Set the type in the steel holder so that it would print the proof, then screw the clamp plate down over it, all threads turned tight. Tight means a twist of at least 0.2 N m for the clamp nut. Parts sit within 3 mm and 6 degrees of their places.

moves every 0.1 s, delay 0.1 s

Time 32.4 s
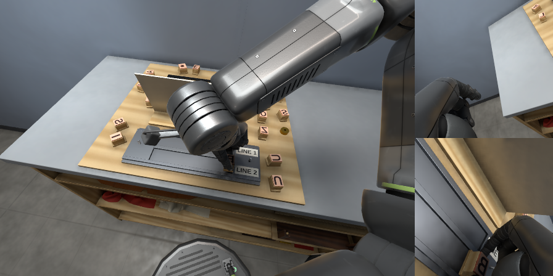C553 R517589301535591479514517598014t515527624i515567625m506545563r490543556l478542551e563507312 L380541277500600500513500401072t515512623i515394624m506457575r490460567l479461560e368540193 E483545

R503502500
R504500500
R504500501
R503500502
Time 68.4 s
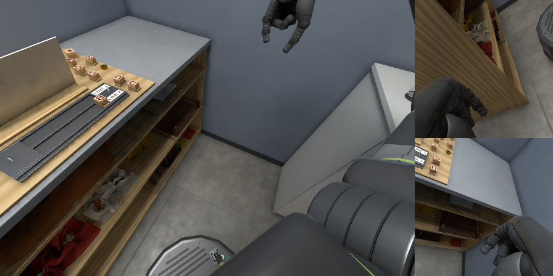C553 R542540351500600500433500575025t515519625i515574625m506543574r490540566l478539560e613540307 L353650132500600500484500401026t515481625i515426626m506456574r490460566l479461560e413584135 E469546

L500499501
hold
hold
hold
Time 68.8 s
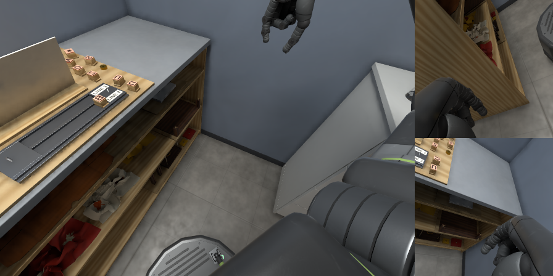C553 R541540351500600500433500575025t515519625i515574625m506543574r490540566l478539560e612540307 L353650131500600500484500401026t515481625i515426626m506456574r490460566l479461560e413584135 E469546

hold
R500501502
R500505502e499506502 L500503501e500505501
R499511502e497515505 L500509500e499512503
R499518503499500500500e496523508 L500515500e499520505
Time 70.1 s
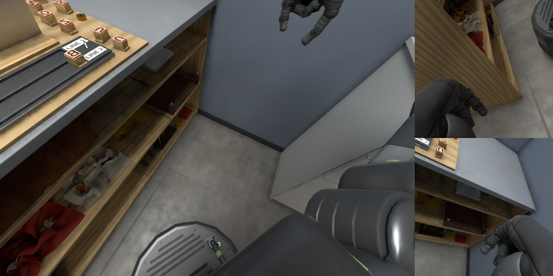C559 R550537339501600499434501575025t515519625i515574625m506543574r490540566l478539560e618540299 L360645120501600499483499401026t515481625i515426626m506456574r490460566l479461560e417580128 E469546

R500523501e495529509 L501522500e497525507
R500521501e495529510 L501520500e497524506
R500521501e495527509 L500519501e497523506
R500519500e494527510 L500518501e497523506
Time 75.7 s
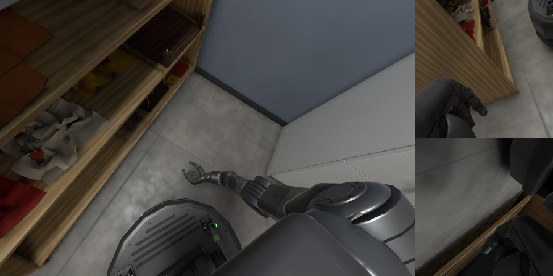C567 R529718285431523569443542429025t515519625i515574625m506543574r490540566l478539560e574620250 L367628104500600500479500402026t515481625i515426626m506456574r490460566l479461560e422569119 E469546

hold
hold
hold
hold
R501485500500500506500
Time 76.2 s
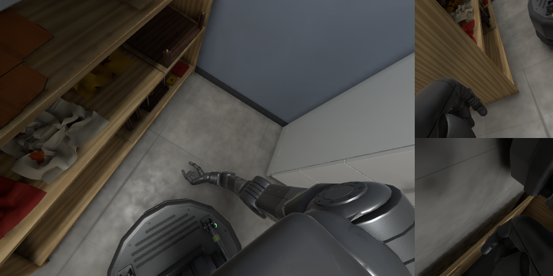C567 R529719285432525569443542429025t515519625i515574625m506543574r490540566l478539560e572620250 L367628104501600500479500402026t515481625i515426626m506456574r490460566l479461560e422569119 E469546

R502470500500500512500
R504462500499500515500
R503463501499500514500
R502477500500500509500
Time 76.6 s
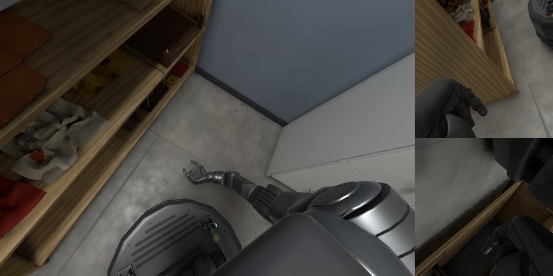C567 R530707285429515569437531429025t515519625i515574625m506543574r490540566l478539560e582618244 L367628104500600500479500402026t515481625i515426626m506456574r490460566l479461560e422569119 E469546

R501491500
hold
R500500500500500501500
R500500500
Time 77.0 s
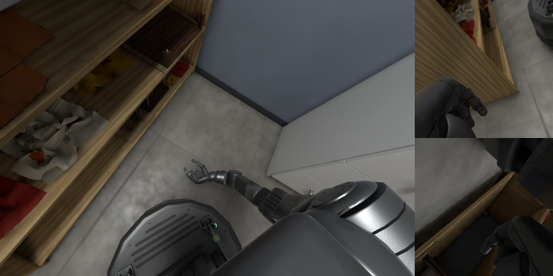C567 R530703285428511569436528429025t515519625i515574625m506543574r490540566l478539560e586617242 L367628104501600500479500402026t515481625i515426626m506456574r490460566l479461560e422569119 E469546

hold
R495499500500499501500
R487497499500496502500
R474494497500493504500
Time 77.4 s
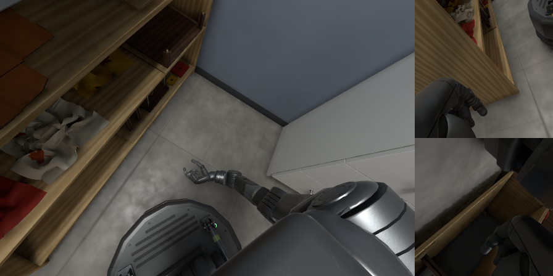C567 R528703285427510568436527428025t515519625i515574625m506543574r490540566l478539560e585617242 L367628104501600500479500402026t515481625i515426626m506456574r490460566l479461560e422569119 E469546

R461492496500489506500
R451490494500487507500
R447489493500486507500
R447489490500485506500
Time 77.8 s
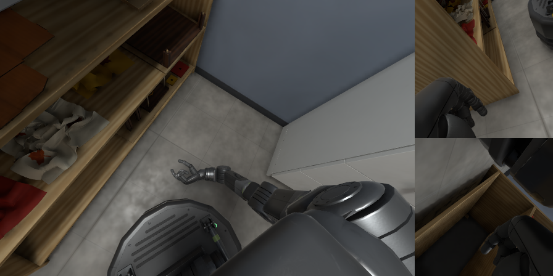C567 R509699281416502554448522417025t515519625i515574625m506543574r490540566l478539560e576619247 L367628104501600500479500402026t515481625i515426626m506456574r490460566l479461560e422569119 E469546

R447489489500485504500
R447490488500486503500
R446490488500487502500
R445489487501488502500
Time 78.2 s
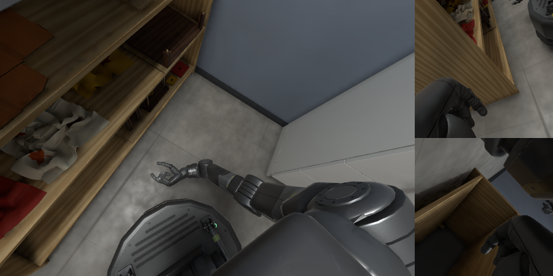C567 R486695275407498536464520409025t515519625i515574625m506543574r490540566l478539560e564621252 L367628104501600500479500402026t515481625i515426626m506456574r490460566l479461560e422569119 E469546

R446489486501489501500
R447489485502491500500
R446489485503492499500
R446489485504493499500
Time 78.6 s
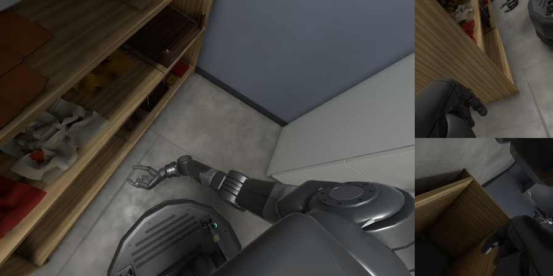C567 R466691269403497524476521405025t515519625i515574625m506543574r490540566l478539560e554621254 L367628104501600500479500402026t515481625i515426626m506456574r490460566l479461560e422569118 E469546

R447489485504494499500e467495505
R447488484504496499500e468494506
R446487483505497499500e468492506
R448487482505499498500e467490504
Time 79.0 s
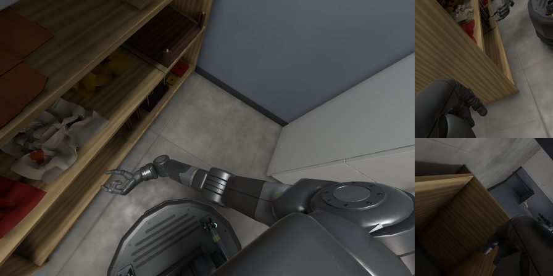C567 R441686261401496516484529406025t515519625i515574625m506543574r490540566l478539560e537618256 L367628104501600500479500402026t515481625i515426626m506456574r490460566l479461560e422569118 E469546

R451487482505500498500e466489501
R459489484504501498500e469489499
R468492487503501498500e475491498
R481495492e484494498
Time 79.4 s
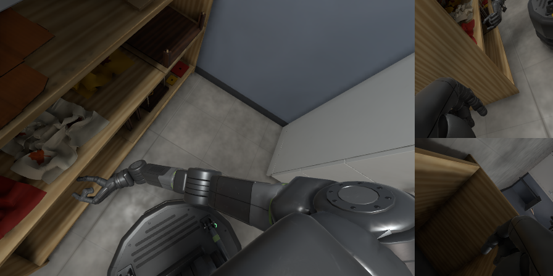C567 R425682255401498516484534407025t515519625i515574625m506543574r490540566l478539560e527614256 L367628104501600500479500402026t515481625i515426626m506456574r490460566l479461560e423569118 E469546

R492496496501500500500e492497498
R499498499
hold
hold
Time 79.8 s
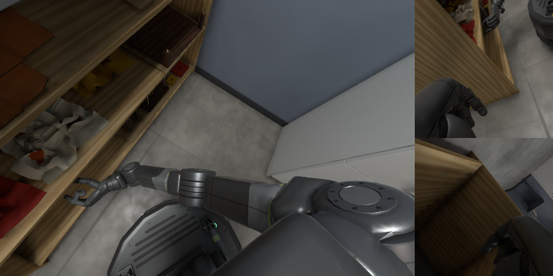C567 R422681253401498517484535408025t515519625i515574625m506543574r490540566l478539560e523612255 L367628104501600500479500402026t515481625i515426626m506456574r490460566l479461560e423569118 E469546

hold
hold
R501499501
R502499502
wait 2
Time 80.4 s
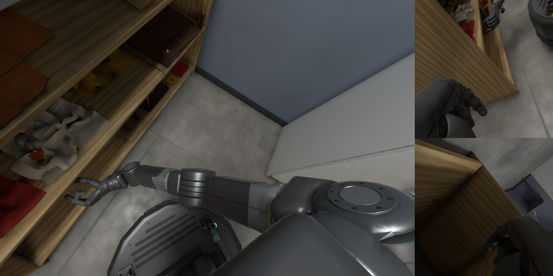C567 R422681254401498517484535408025t515519625i515574625m506543574r490540566l478539560e523612255 L367628104501600500479500402026t515481625i515426626m506456574r490460566l479461560e423569118 E469546

hold
R510501499499499501500
R522503499499497501500
R537505501499495503500e534511511
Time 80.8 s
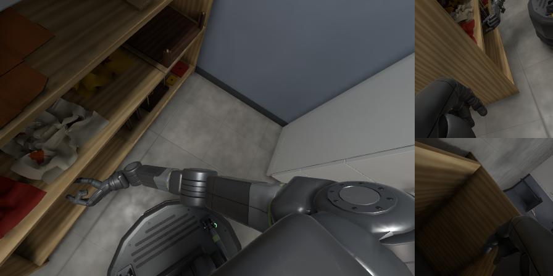C567 R425682254401498516484535407025t515519625i515574625m506543574r490540566l478539560e524613256 L367628104501600500479500402026t515481625i515426626m506456574r490460566l479461560e423569118 E469546

R547503503499493504500e540510515
R553499508501491505500e546508516
R555494511503489506500e548504518
R555489515506488506500
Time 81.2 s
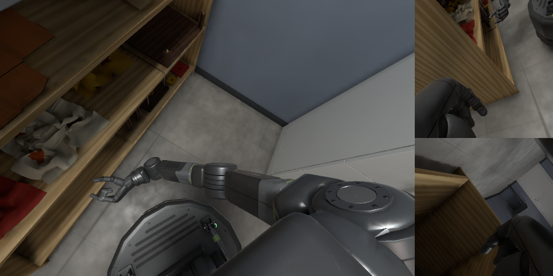C567 R443683256400493505493534406025t515519625i515574625m506543574r490540566l478539560e541617261 L367628104501600500479500402026t515481625i515426626m506456574r490460566l479461560e422569118 E469546

R553484519508487507500
R549478523511486507500
R546473525513485507500
R543468526515484508500
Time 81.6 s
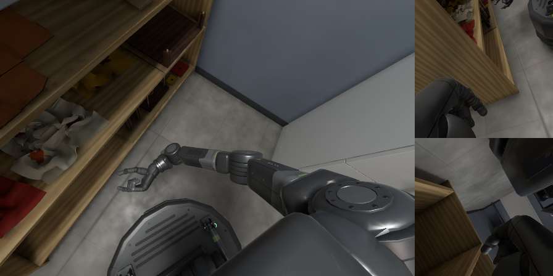C567 R467674264403484482508548413025t515519625i515574625m506543574r490540566l478539560e565614274 L367628104501600500479500402026t515481625i515426626m506456574r490460566l479461560e422569118 E469546

R539466526516483508500e533476534
R536462527517483508500e529472534
R534459527518482508500e528469532
R531457525519482509500e525469528
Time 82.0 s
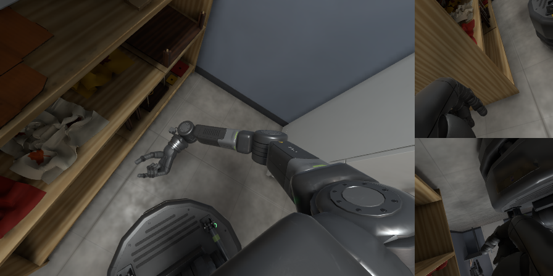C567 R481661273411481458520566428025t515519625i515574625m506543574r490540566l478539560e575606285 L367628104501600500479500402026t515481625i515426626m506456574r490460566l479461560e422569118 E469546

R528454525520482509500
R526453523520481509500
R526451523521480509500
R525450522521481510500
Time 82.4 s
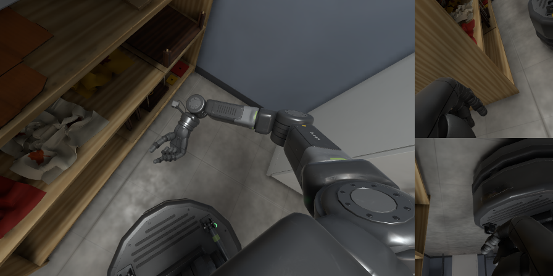C567 R494640283431488429526588461025t515519625i515574625m506543574r490540566l478539560e587589298 L367628104501600500479500402026t515481625i515426626m506456574r490460566l479461560e422569118 E469546

R524449521522481510500
R524449519522480510500
R524448518522479509500e514465512
R524447516522479509500e514465510
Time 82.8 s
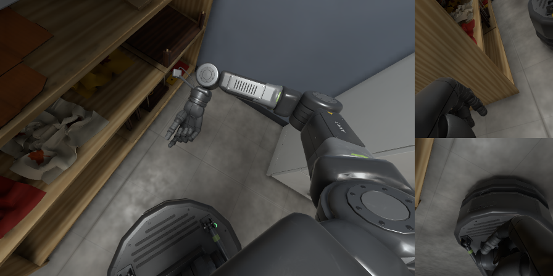C567 R504622290451503413520598492025t515519625i515574625m506543574r490540566l478539560e593578302 L367628104501600500479500402026t515481625i515426626m506456574r490460566l479461560e422569118 E469546

R524447516522479509500e514467507
R525448515522479509500e514467505
R525447515522479509500e514467503
R525448514522480509500e514470500
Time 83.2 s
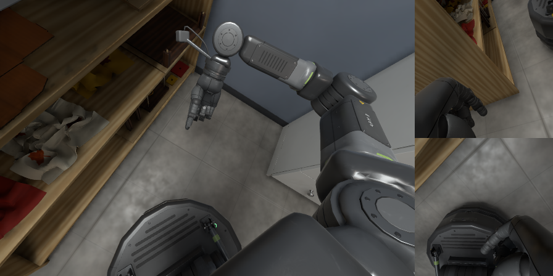C567 R515602297476528407504596528025t515519625i515574625m506543574r490540566l478539560e599564306 L367628104501600500479500402026t515481625i515426626m506456574r490460566l479461560e422569118 E469546

R525448513521480508500
R526447513521481508500
R526447513522481507500
R527447512522482507500
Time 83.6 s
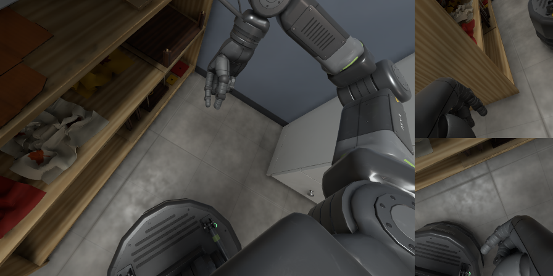C567 R527579304498558419479579557025t515519625i515574625m506543574r490540566l478539560e606550304 L367628104501600500479500402026t515481625i515426626m506456574r490460566l479461560e422569118 E469546

R527447512522483507500
R527448511521485507500
R527448510521486507500
R528448510521487507500
